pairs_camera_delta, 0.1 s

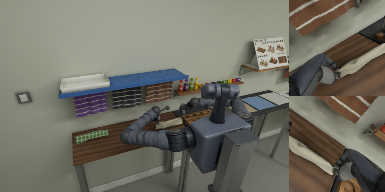R 323 185 1563, -10 91 39, -40 -40 82, 0, tips 15 38 124, 17 52 124, 7 45 63, -10 43 56, -22 42 51. L 114 227 1496, 23 85 48, 29 41 -87, 0, tips 16 -40 123, 17 -54 125, 7 -45 63, -10 -43 56, -22 -42 51. Base. Camera 1816, -1 -89 -45

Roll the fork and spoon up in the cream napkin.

R: position x=-3 y=+0 z=+9 rotation rx=-0.9 ry=+0.2 rz=-0.4 thumb thumb_x=+4 thumb_y=+29 thumb_z=-13 index index_x=+5 index_y=-26 index_z=-14 middle middle_x=+0 middle_y=+0 middle_z=+0 ring ring_x=+0 ring_y=+0 ring_z=+0 little little_x=+1 little_y=+0 little_z=+1 | L: position x=-3 y=-1 z=+9 rotation rx=-0.5 ry=+0.1 rz=-0.2 thumb thumb_x=+3 thumb_y=-27 thumb_z=-13 index index_x=+5 index_y=+27 index_z=-14 middle middle_x=+0 middle_y=+0 middle_z=+0 ring ring_x=-1 ring_y=+0 ring_z=+1 little little_x=+0 little_y=+0 little_z=+0 | base forward=+0 left=+0 turn_left=+0.0
